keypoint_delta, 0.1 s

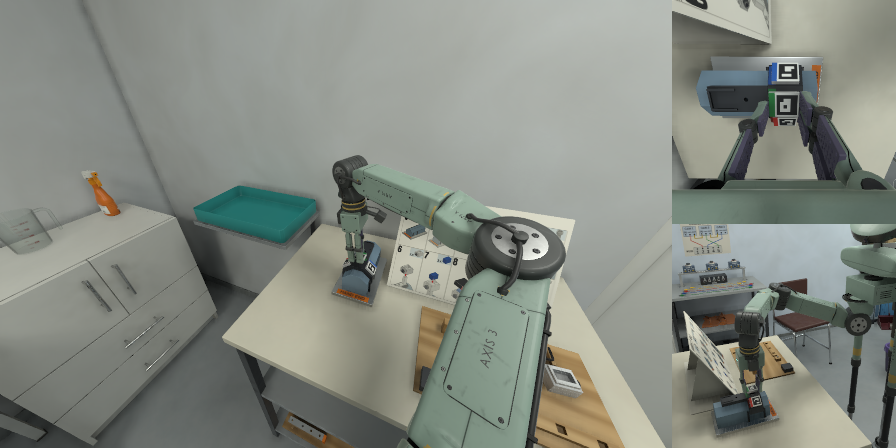R 66 427 524, 12 99 -5, -38 0 -93, 37. Base. Camera 1360, 0 53 85, 100 0 0

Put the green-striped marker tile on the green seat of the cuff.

R500506499486500464514500532 B500500500
